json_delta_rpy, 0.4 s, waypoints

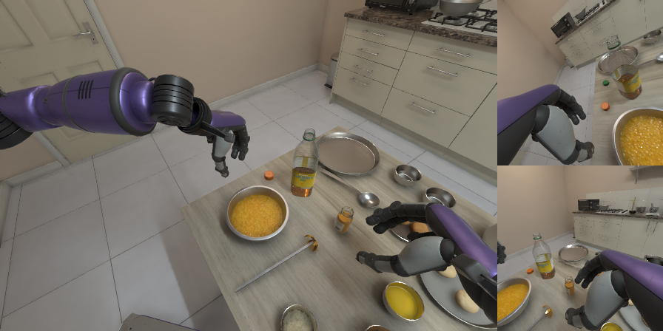R 551 -659 156, 23 54 -81, 91 -41 -1, 74, tips 27 31 218, 41 131 219, 11 132 219, -17 70 115, -37 68 104. L 766 -244 146, -2 2 -100, -97 23 3, 66, tips 26 -33 218, 41 -125 220, 11 -124 219, -17 -70 116, -37 -68 104. Camera 259 -457 679, 67 20 -72, 22 -97 -7

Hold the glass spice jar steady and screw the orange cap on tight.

{"right": {"position": {"x": 39.7, "y": -11.8, "z": -39.6}, "rotation": {"roll": 9.8, "pitch": -5.1, "yaw": -9.3}, "grip": 0.40, "thumb": {"thumb_x": -0.2, "thumb_y": 2.9, "thumb_z": 0.5}, "index": {"index_x": 0.5, "index_y": -0.7, "index_z": -0.5}, "middle": {"middle_x": 0.3, "middle_y": -1.5, "middle_z": -0.5}, "ring": {"ring_x": 0.1, "ring_y": 0.6, "ring_z": -0.2}, "little": {"little_x": 0.9, "little_y": 0.6, "little_z": -0.1}}, "left": {"position": {"x": 38.5, "y": -56.3, "z": -35.1}, "rotation": {"roll": -1.9, "pitch": -1.5, "yaw": -6.8}, "grip": 0.33, "thumb": {"thumb_x": 0.1, "thumb_y": -6.9, "thumb_z": 0.0}, "index": {"index_x": 0.0, "index_y": 3.7, "index_z": 0.0}, "middle": {"middle_x": 0.0, "middle_y": 2.5, "middle_z": 0.0}, "ring": {"ring_x": 0.0, "ring_y": -1.0, "ring_z": -1.0}, "little": {"little_x": 0.0, "little_y": -1.0, "little_z": 0.0}}}
